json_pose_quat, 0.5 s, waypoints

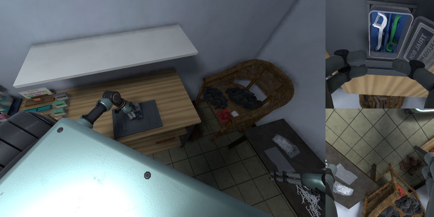R 347 -476 194, 0 0 -100, 0 100 0, 126, tips 0 -75 146, 12 74 147, -12 74 147. L 434 373 68, 26 -30 -92, 74 67 0, 33, tips 0 26 130, 12 -24 131, -12 -24 131. Base. Head 24 58. Camera 115 28 819, 48 22 -85, 41 -91 0
{"right": {"position": [0.347, -0.476, 0.194], "rotation": [0.001, 0.000, -1.000, -0.001], "gripper": 0.126, "thumb": [0.000, -0.075, 0.146], "index": [0.012, 0.074, 0.147], "middle": [-0.012, 0.074, 0.147]}, "left": {"position": [0.434, 0.373, 0.068], "rotation": [0.184, 0.398, 0.895, -0.083], "gripper": 0.033, "thumb": [0.000, 0.026, 0.130], "index": [0.012, -0.024, 0.131], "middle": [-0.012, -0.024, 0.131]}, "base": [0.000, 0.000, 0.000], "head": [0.419, 1.012]}

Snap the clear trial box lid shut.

{"left": {"position": [0.439, 0.381, 0.092], "rotation": [0.115, 0.013, 0.988, -0.099], "gripper": 0.066, "thumb": [0.000, 0.041, 0.141], "index": [0.012, -0.041, 0.143], "middle": [-0.012, -0.041, 0.143]}}
